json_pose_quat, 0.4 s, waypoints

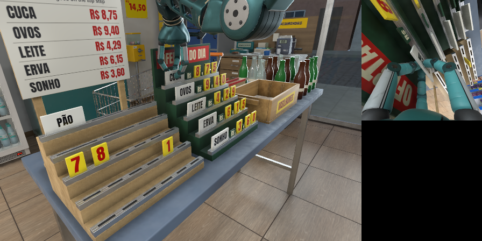R 582 -155 230, 7 0 -100, -43 90 -3, 2, tips 0 -8 148, 11 6 151, -6 4 148. Camera 113 376 354, 60 -71 -38, -77 -63 -3
{"arm": {"position": [0.582, -0.155, 0.230], "rotation": [0.034, -0.221, 0.975, -0.007], "gripper": 0.002, "thumb": [0.000, -0.008, 0.148], "index": [0.011, 0.006, 0.151], "middle": [-0.006, 0.004, 0.148]}}

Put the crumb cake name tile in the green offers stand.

{"arm": {"position": [0.583, -0.155, 0.230], "gripper": 0.024, "thumb": [0.000, -0.020, 0.153], "index": [0.017, 0.010, 0.153], "middle": [-0.018, 0.010, 0.153]}}
